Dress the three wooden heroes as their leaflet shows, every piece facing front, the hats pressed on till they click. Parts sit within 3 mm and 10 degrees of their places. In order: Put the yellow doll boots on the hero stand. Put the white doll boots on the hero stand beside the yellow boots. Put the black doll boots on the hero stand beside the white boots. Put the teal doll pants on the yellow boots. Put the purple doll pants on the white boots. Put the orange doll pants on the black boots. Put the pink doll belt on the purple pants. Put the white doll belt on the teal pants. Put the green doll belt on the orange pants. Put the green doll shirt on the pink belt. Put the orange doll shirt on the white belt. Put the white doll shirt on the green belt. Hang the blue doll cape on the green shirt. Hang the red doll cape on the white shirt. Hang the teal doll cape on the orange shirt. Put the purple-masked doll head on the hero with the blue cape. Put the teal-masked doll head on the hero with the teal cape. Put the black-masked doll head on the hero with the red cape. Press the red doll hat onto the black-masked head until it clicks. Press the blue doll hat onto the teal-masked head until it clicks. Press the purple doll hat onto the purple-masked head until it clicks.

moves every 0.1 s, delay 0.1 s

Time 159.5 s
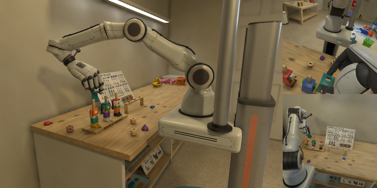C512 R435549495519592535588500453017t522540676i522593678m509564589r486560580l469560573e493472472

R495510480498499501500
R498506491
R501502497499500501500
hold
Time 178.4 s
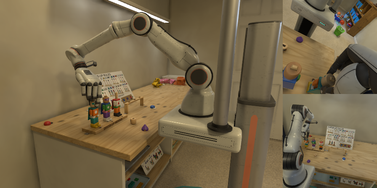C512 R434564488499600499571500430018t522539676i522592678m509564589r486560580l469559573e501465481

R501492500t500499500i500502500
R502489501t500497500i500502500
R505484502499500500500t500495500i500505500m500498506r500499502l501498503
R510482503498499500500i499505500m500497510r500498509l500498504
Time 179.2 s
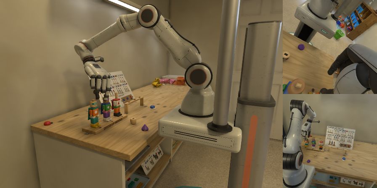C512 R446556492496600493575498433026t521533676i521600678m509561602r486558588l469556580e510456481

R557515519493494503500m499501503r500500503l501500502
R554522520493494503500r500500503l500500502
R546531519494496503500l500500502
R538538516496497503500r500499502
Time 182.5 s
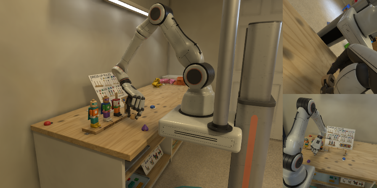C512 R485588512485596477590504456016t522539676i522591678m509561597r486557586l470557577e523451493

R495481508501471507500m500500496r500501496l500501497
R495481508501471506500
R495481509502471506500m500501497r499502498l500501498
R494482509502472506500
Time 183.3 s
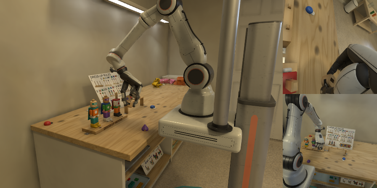C512 R480572519490594468589523539017t522539676i521591678m509564589r485560580l469560573e533442480

R492482509503472505500
R492482508503471505500
R492483508504471504500
R492483508504472504500
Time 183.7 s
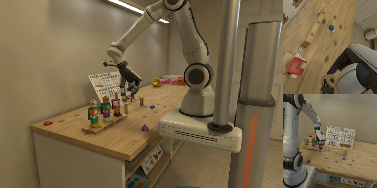C512 R477564523497595468562527573017t522539676i521591678m509564589r485560580l469560572e540439475

R491484507504472504500
R491484507504471504500
R491485506504472503500
R490484506505472503500
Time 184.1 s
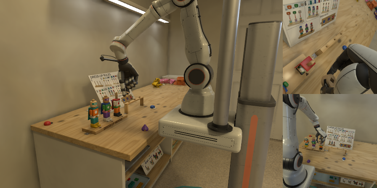C512 R473558527506596473523525594017t522539676i521591678m509564589r485560580l469560572e548436471

R490485506505472503500
R490487505506472502500
R489488505506472502500
R489489504506472502500
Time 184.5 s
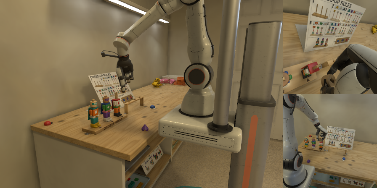C512 R469552530513598484480518596017t522539676i521591678m509564589r485560580l469560572e555435467

R489491503507472501500
R489492503507472501500
R488494502507473501500
R489496502508474500500
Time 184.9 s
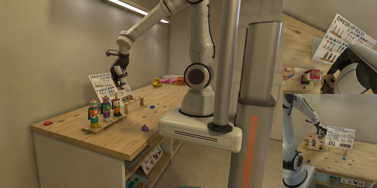C512 R464548532517599500441510580017t522539676i521591678m509564589r485560580l469560572e559434465

R490499502508477500500
R491501502506481501500
R493504502505485501500
R496507501504490501500
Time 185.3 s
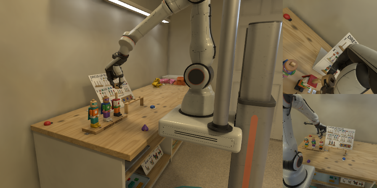C512 R459547534515597517417503555017t522539676i521591678m509564589r485560580l469560572e561434464

R499506500502495501500
R500502500
hold
hold
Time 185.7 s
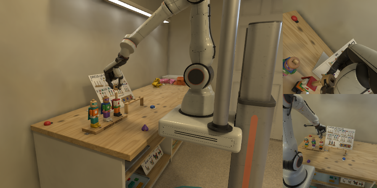C512 R457549535512597523411500547017t522539676i521591678m509564589r485560580l469560572e560434465

R501504501
R501509501501500500500
R501510500
R501509499
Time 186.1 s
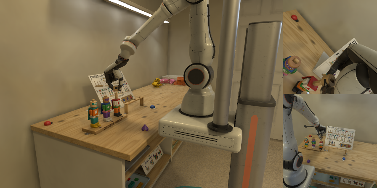C512 R457551535512597523412500547017t522539676i521591678m509564589r485560580l469560572e559434465

R501511500
R501514500
R501517500
R501518500
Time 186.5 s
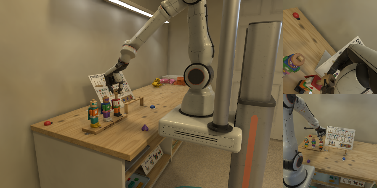C512 R457557535512596523412500547017t522539676i521591678m509564589r485560580l469560572e556435467

R501516500
R501511500
R501505500
Rt500512497r500501499
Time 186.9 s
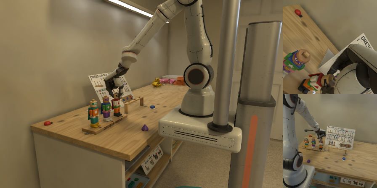C512 R457564535512596523412500547017t522539676i521591678m509564589r485560580l469560572e552435469

hold
hold
Rt500509498i501492498
R501498500t500503499i500497499
R501497500t500499500i500501500
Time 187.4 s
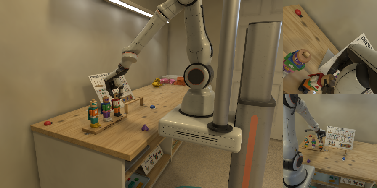C512 R457563535512596523412500547017t521539676i521592678m509564589r486561579l469560572e552435469

R501496500t500499500i500501500
R500494500t500498500i500502500
R500491500t500498500i500502500
R501489500t500495500i500505500m500499502r500499502l500499502
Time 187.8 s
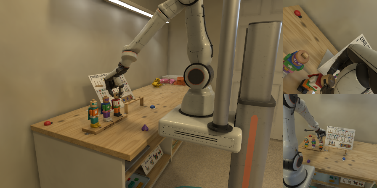C512 R457561535512596524412500547021t521537676i521594678m509564589r486561579l469560572e553435469

R501489500i500505500m500499508
R501493500t500498500m500497511r500497508l501497507
Rm500498510r500498506l502496506
Ri500501500m500498505l501498507
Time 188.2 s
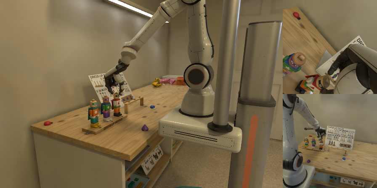C512 R457558535512596523412500547026t521533676i521599678m509561598r486558585l469557577e556435467

Rm500500503r500500503l501500505
Rt500499500m500501503r500500503l500500502
Rt500494502i499507502r500500503
Rt500480503i499521503r500500503
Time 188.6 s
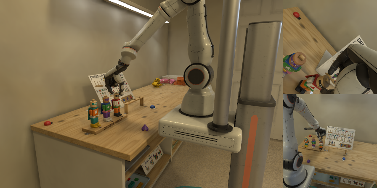C512 R457558535512596523412500547027t521533676i521601678m509561603r486558590l469555583e555435467

Rt500465501i500537500m499501502r500500503l501500500
Rt501462498i501537497r500500503l501500501
Rt500471496i501525495l501500502
Ri501511497
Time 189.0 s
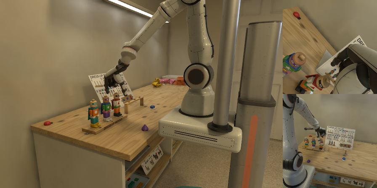C512 R457558535512596523412500547088t521493677i521642678m508562605r486557593l470555583e555435467

hold
hold
Rt501500500
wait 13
R495494499t500505502i500494502
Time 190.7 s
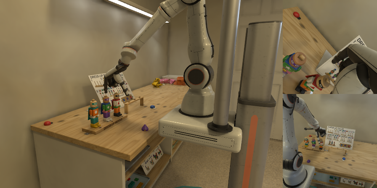C512 R457558535512596523412500547099t522485675i522649676m508562605r486557594l470555584e555435467

R487489497500499500500t500512501i500486502
R478490495500497499500t500515501i500482502
R472495495500496498500t500511500i500487500
R466499494501495498500i500489500
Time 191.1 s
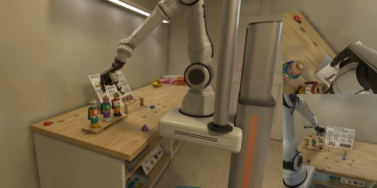C512 R450555533513596524410501544079t522497677i522632678m508562605r486557594l470555584e553435468

R462501493501494498500i500488500
R460502493500494499500t500501498i500488500
R461502493500495500500t500508500i500488497
R462503492500494500500t500512500i500488489
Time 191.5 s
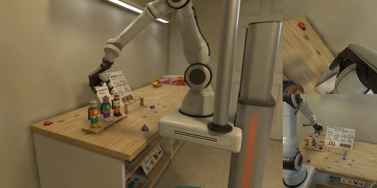C512 R434556530514596525407504537066t522502677i522617678m508562605r486557594l470555584e542438472

R462504491500494500500t500512500i501488481
R462506491499494500500t500511500i501494488
R463507491499494500500t500510497i501497491
R463508490498494500500t500510491i501499495
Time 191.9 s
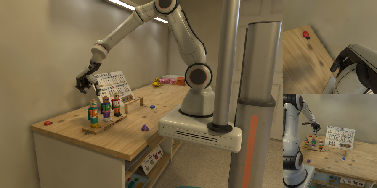C512 R417559526515596526404507529044t522517677i523603661m508562605r486557594l470555584e529443475

R464509490498495500500t500511482i500499496
R464510490498495501500t501511487i500499499
R463511490498494501500t500506501i500496499m500500498r500500498l500501499
R464512490498494501500t500499501i500500501m501500500r500499500l500500501
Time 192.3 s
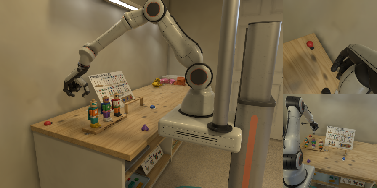C512 R400563521514596524403509521029t523531661i523601656m508562605r486557594l470555584e516451477

R465513491498494502500t500500494i500501500m500500501l500500501
R465514490498494502500t500501495i500499499m500500499r500500499l501500500
R466514491498494502500t500500495i500501500m500500501r500501500l501500500
R466515491498494503500t501500496
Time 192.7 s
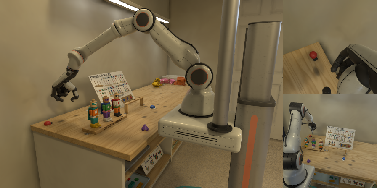C512 R384570516513597523401510511028t523532659i524600656m509562604r486557593l470555584e504461479

R467516492499494504500m500500501r500500501
R468516492499495505500
R470517492499495505500
R474517493499495505500
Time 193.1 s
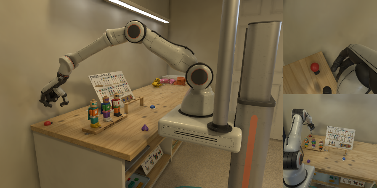C512 R370578512508597521400508503028t524532655i523601657m509562606r486557594l470555585e494473480

R478516494499496505500
R483516496499498505500
R487515498499498504500
R492514499
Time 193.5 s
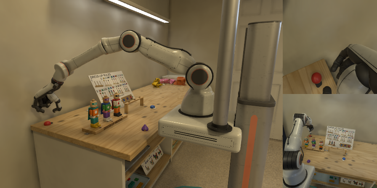C512 R360586509503598521400503497028t524532655i523601657m509562606r486557594l470555585e488484480

R496511500500500503500
R499507500
hold
hold
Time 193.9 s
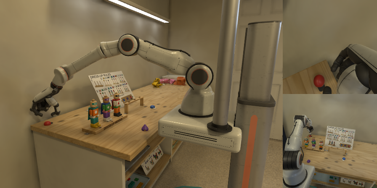C512 R358590509500598521400501497028t524532655i523601657m509562606r486557594l470555585e486488480

hold
hold
R500509501
R498518501500499500500
R498523500
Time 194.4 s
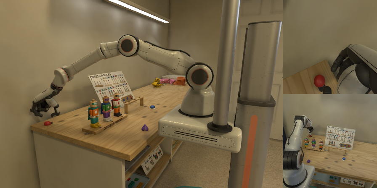C512 R358593509500598520400501497028t524532655i523601657m509562606r486557594l470555585e485489480

R499520500t500505500i500497500
R501517500t501508500i501495500
R501513501
R501507501i500495500
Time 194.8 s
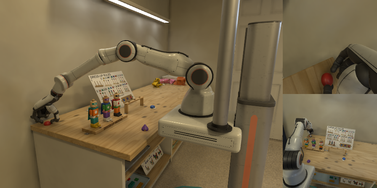C512 R357602509500598521400501496021t524538655i524598657m509562606r486557594l470555585e483495481

R501503500i500495500
Rt500497500i499500500
Rt499500499i500498499m500500498r500500498l500500499
Rt500503498i501497498m500499495r500500496l500500496
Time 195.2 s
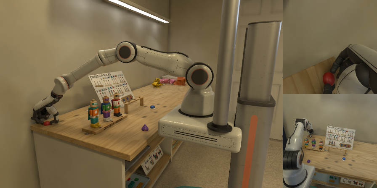C512 R357603509499598521400500496020t524538655i524595656m509562605r486557594l470555585e483496481

Ri501495498r500500496l501500496
R502498500t501505499i501494499m500500495r500500496l501501496
R503490501500501500500m500500495r500500496l501501496
R506481502499503499500t501505499r500500496
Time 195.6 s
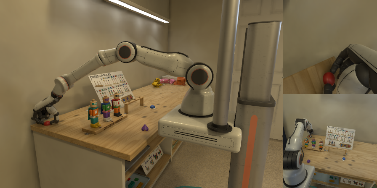C512 R357603509500598520400501496017t524539654i524593655m509561599r486557589l470556580e483496481

R516472505498507498500t500506499i500496499m500500496r500501496l500501497
R528469508498512496500m500500496r499501496l500501497
R540466512498518495500i501495498m500500496r499501496l500501497
R547467513498521494500t501506498m500501496r499501496l500501497
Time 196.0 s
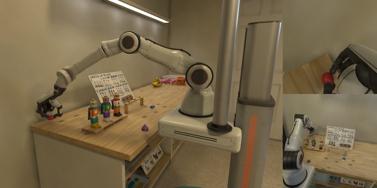C512 R365591511505598518401504510015t524540655i524592656m509561593r486558584l470557575e487485481

R551468514498523494500
R553469514499524495500m500502498r500502498l500501498
R554471515500524495500
R554472514500524495500
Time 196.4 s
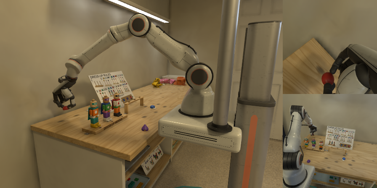C512 R387578517515598511410509543016t525540655i525592656m509563590r486559580l469559573e499466479

R555473514501524495500m500501499r499502499l500501500
R555475514502524496500
R556477514503525496500
R557477514503525497500
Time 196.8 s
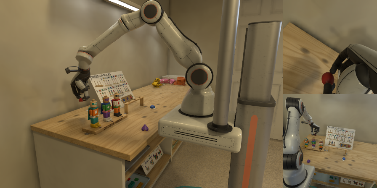C512 R411567523520598505431511572017t525540655i525592656m509564589r485561579l468560572e512453476

R557477513503525497500
R557479513504525497500
R557481514504525498500
R555483514504524498500
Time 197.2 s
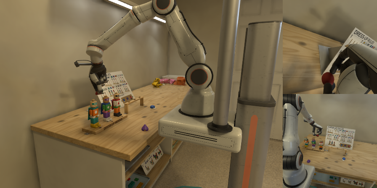C512 R435558528521598501463507593017t525540655i525592656m509564589r485561579l468560572e526444473

R550487513504522499500
R543492511504520499500
R532500508504515499500
R522506506503510499500
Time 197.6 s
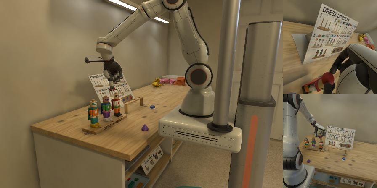C512 R455553534520598500493501600017t525540655i525592656m509564589r485561579l468560572e536440472

R512506504
R504502501500502498500
hold
hold
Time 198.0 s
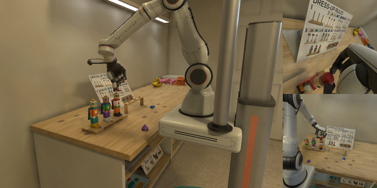C512 R459555535521598500500500600017t525540655i525592656m509564589r485561579l468560572e537439472

R501499500500501501500
R502500501499504504500
R503502501498507507500
R503503500498505506500
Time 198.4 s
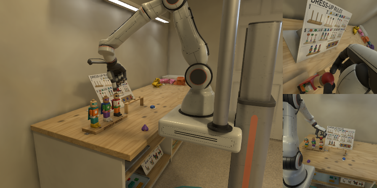C512 R459556535517598498504501600017t525540655i525592656m509564589r485561579l468560572e537440472

R502503500
R501503500
R501504500
R501505500
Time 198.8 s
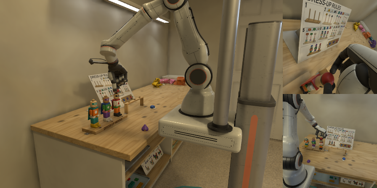C512 R459557535513599497507502600017t525540655i525592656m509564589r485561579l468560572e538439472

R501504500
R501502500
hold
hold
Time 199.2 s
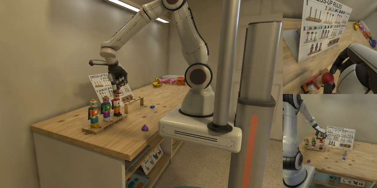C512 R459559535513599497507502600017t525540655i525592656m509564589r485561579l468560572e537440473

R501503500t501507497i501494498
R501506500i501493498
R501506500499500500500t501508497
R501505500497501500500
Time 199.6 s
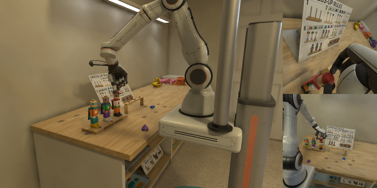C512 R459560535513599497507502600017t524540654i525592655m509564589r485561579l468560572e536440473

R501505501495501500500
R501504501495500500500
R501503500499500500500
R501500499503500500500
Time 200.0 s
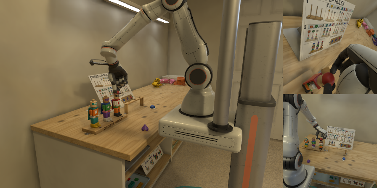C512 R459560535513599492508507599017t524539655i525591655m509564589r485561579l468560572e536440474

R501498498505500500500
R501496499504500500500
R501496499502500499500
hold
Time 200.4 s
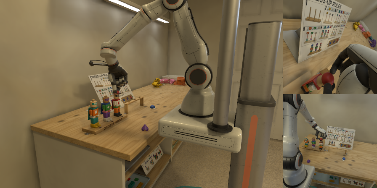C512 R459559535513599498508501600017t525540655i525592656m509564589r485561579l468560572e537440472

hold
Rt501507497i501495498
R501497500t500502499i500498499
R501495500t500499500i500501500
R501494500t500498500i500502500
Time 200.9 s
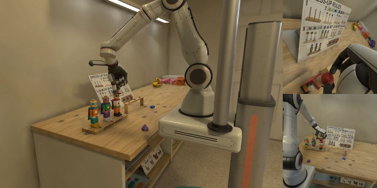C512 R459559535514599498507501600017t525540655i524592656m509564589r485561579l468560572e536440472

R501492500t500497500i500503500
R502490500t499493500i499507500m500498507r500499502l500500503
R507486502501501501500t499493500i499508500m500499508r501497509l501497507
R514487505501503502500m500500508r500498506l502495507
